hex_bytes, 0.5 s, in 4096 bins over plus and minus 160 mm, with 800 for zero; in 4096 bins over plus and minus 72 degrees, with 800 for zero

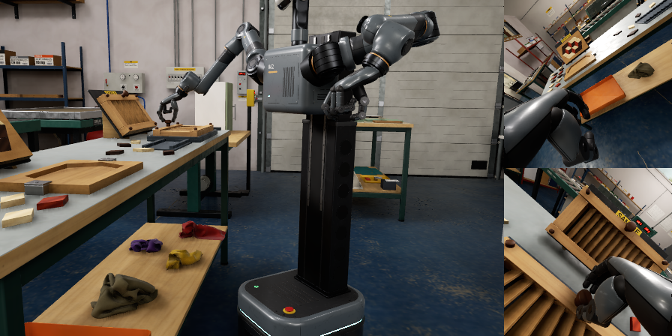R -410 114 2084, -3 100 2, -100 -3 3, 32, tips 17 22 124, 26 71 124, 6 71 124, -13 40 66. L 228 56 1038, -1 100 0, 99 1 11, 12, tips 18 -27 107, 26 -66 109, 6 -44 75, -13 -40 67. Base. Camera 1051, 0 17 99, 100 -2 0

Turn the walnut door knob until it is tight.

8037DF8037F381F170AC0800800800800800800800800800800800800800800800800800800E12800800800800800800800800800800800800800800800
